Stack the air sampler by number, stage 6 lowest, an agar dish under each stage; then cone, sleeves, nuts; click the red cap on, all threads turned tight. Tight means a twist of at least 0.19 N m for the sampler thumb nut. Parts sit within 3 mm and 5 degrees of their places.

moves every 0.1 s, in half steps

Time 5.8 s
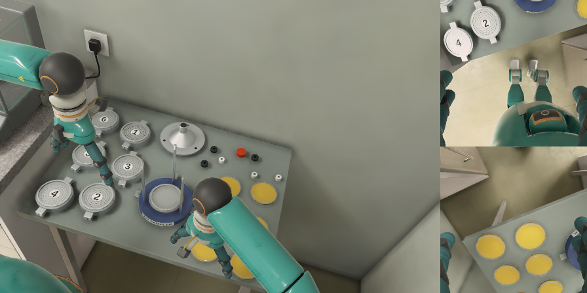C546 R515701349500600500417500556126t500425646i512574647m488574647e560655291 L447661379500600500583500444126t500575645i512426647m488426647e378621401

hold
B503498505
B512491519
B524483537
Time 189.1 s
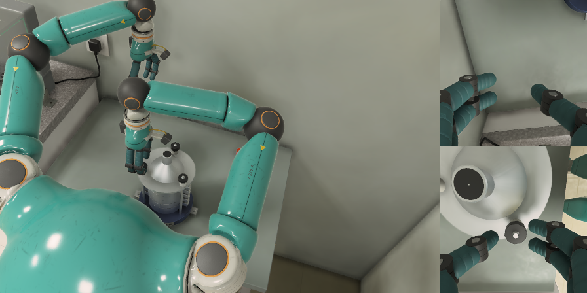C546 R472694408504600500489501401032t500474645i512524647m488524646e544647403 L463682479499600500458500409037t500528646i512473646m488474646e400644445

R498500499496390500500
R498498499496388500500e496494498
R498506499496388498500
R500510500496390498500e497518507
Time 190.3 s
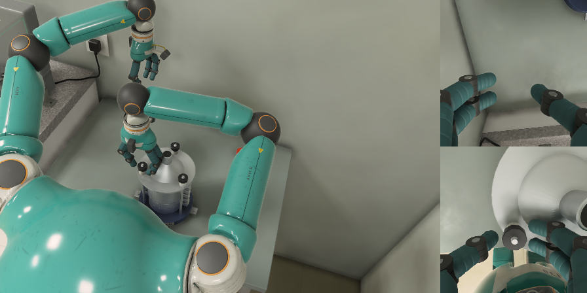C546 R472698408504600500596497472032t500475645i512524647m488524646e543653405 L463682479499600500458500409037t500528646i512473646m488474646e400644445

hold
Rt500505500i500494500m500496500
Rt500505500i500494500m500496500
Rt500505500i500494500m500496500
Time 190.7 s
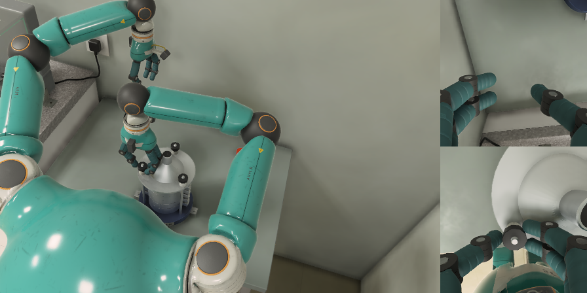C546 R472698408504600500596497472021t500480646i512517647m488519646e543653405 L463682479499600500458500409037t500528646i512473646m488474646e400644445

Rt500499500i500494500m500496500
Rt500503499i500497499m500499500
Rt500515494i500489495m500490496
Rt500527488i500481491m500482493
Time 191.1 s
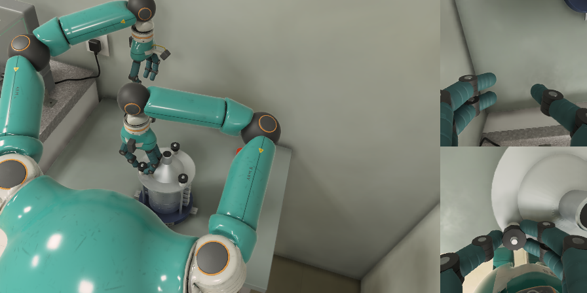C546 R472698408504600500596497472017t500482645i512514647m488517646e543653405 L463682479499600500458500409037t500528646i512473646m488474646e400644445

Rt500532483i500476488m500477490
R498500499500520500500t500530483
R498498499502546501500t500527486i500478490m500480491
R497498501504576502500t500521491i500482493m500484494
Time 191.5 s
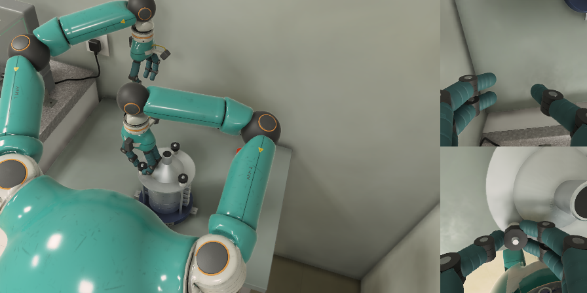C546 R472698408504600500587497451015t500483645i512514647m488517646e543652405 L463682479499600500458500409037t500528646i512473646m488474646e400644445

R497498501506600501500t500523489i500480491m500482493
R500498500506614501500t500526487i500478490m500479492e503466488
R500498500505616502500t500529484i500475488m500477490
R500498500505618502500
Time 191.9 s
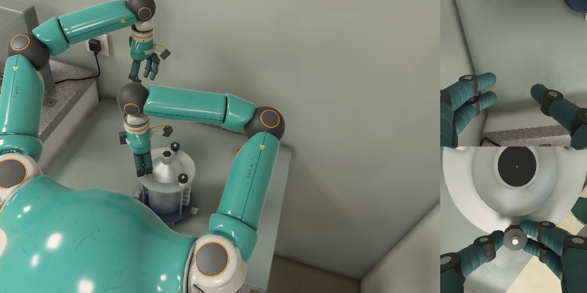C546 R472698408504600500523499403015t500483645i512514647m488516646e544646403 L463682479499600500458500409037t500528646i512473646m488474646e400644445

R500498500505618502500e504468486
R497498501505618502500
R498498499506618501500e498462484
R500498500506618501500
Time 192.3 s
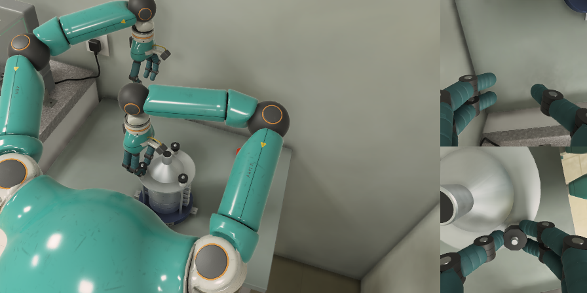C546 R472698408504600500441502420015t500483645i512514646m488516646e544639400 L463682479499600500458500409037t500528646i512473646m488474646e400644445

R498498499506618501500e497460481
R498498499506618501500
R498496499506618501500
R498496499506610501500e494462480
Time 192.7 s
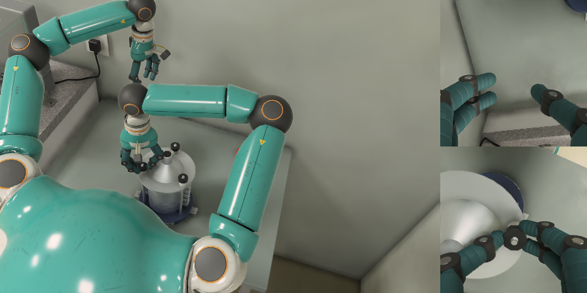C546 R472698407504600500400504493015t500483645i512514646m488516646e544632397 L463682479499600500458500409037t500528646i512473646m488474646e400644445

R498498499504598502500
R498498499504582502500i500477489m500479491
R498496499504568500500t500527486i500480491m500481492e491474485
R498496499503546499500t500525487m500482492
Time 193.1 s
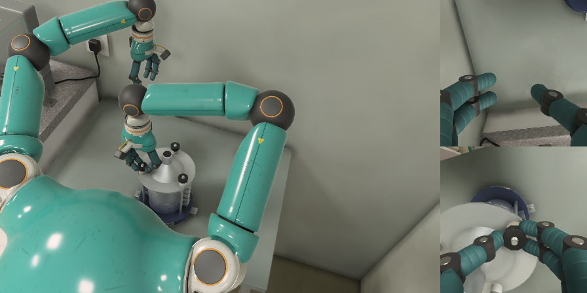C546 R472698407503600501412502548015t500483645i512514646m488516646e543626393 L463682479499600500458500409037t500528646i512473646m488474646e400644445

Rt500523489i500483493m500484494
hold
Rt500526487i500481491m500482492
R500498500t500523489i500483493m500484494
Rt500522490m500485494
R500498500500506500500
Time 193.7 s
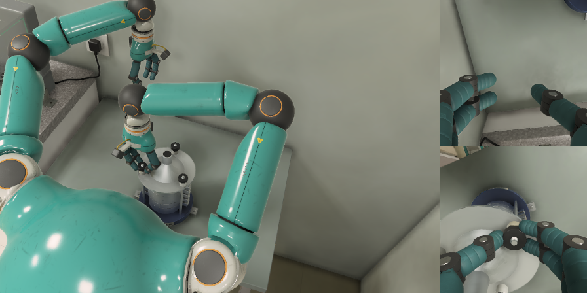C546 R472698407503600501414502551015t500482645i512514646m488516646e543625393 L463682479499600500458500409037t500528646i512473646m488474646e400644445

R500498500501526498500
R498498499503548499500
R498498499503570499500e488472483
R498498499504584502500
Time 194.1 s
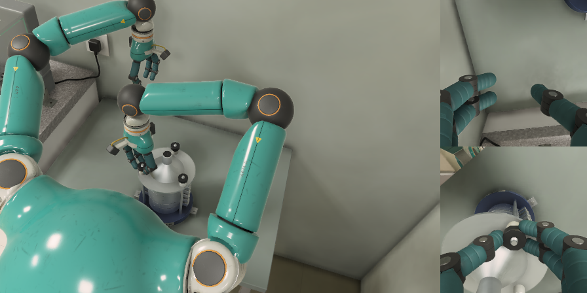C546 R472698407504600501435502576015t500482645i512514646m488516646e541622391 L463682479499600500458500409037t500528646i512473646m488474646e400644445

R498498499504590502500e493486490
R498496499504590502500e498498499
R498498499502582501500t500523489m500484493e500504504
R496498498502572501500i500484493
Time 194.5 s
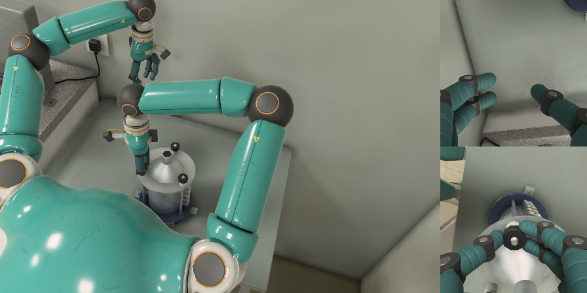C546 R472698407503600501494500600015t500482645i512514646m488516646e540621390 L463682479499600500458500409037t500528646i512473646m488474646e400644445

R496496498502560501500m500484494e496498498
R498496499503546499500t500524488i500482492m500482492e502508505
R498498499502524501500t500527486i500479491m500479491
R498498499500508500500t500529483i500477489m500477489
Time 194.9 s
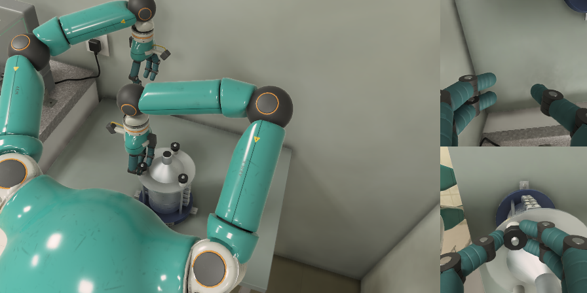C546 R472698407504600501527498596015t500483645i512514646m488517646e541622391 L463682479499600500458500409037t500528646i512473646m488474646e400644445

hold
Rt500529484
R498496499500506500500i500476489
R498496499502526501500
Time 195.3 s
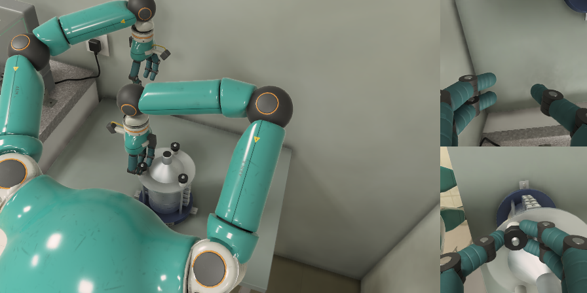C546 R472698407504600500529499596015t500484645i512514646m488517646e540621391 L463682479499600500458500409037t500528646i512473646m488474646e400644445

R498496499502550501500e496492494
R498496499502576501500e496496498
R496496500504590502500t500526486i500478490m500479490e496496498
R496496500504588500500t500528485i500476489m500477489e496496498
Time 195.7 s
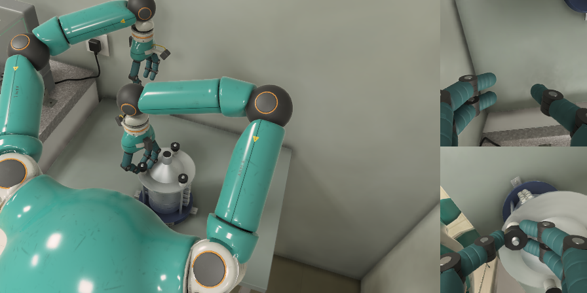C546 R472698407504600500572497570015t500484645i512514646m488517646e540620390 L463682479499600500458500409037t500528646i512473646m488474646e400643445

R496496498504578502500m500476489
R498496499502564501500
R498496499502548501500
R496496498502526501500
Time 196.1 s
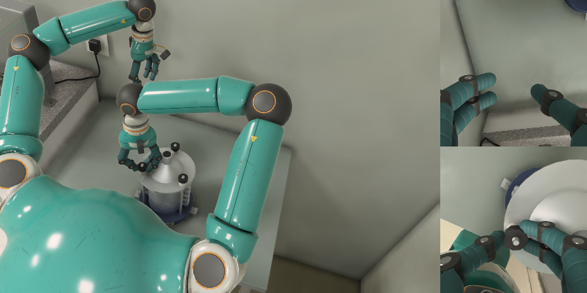C546 R472698407504600501596496528014t500484645i512514647m488517646e539618388 L463682479499600500458500409037t500528646i512473646m488474646e400644445

R496496498500510500500
hold
hold
R496494498t500519491i500483493m500484493
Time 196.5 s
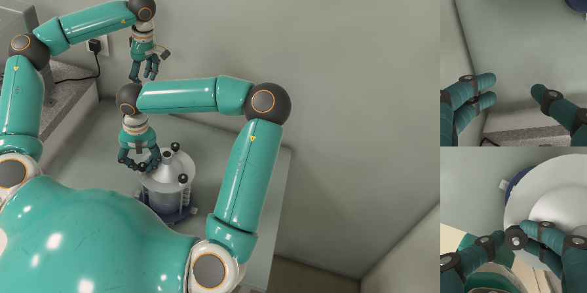C546 R472698407504600500597496524014t500484645i512515647m488517646e538618388 L463682479499600500458500409037t500528646i512473646m488474646e400644445

R496492498499494502500t500505499i500496499m500496499
R496486498499476502500t500499500i500501500m500501500
R499480497498452499500t500498500i500502500m500501500
R499480497496420498500t500497499i500502499m500502499
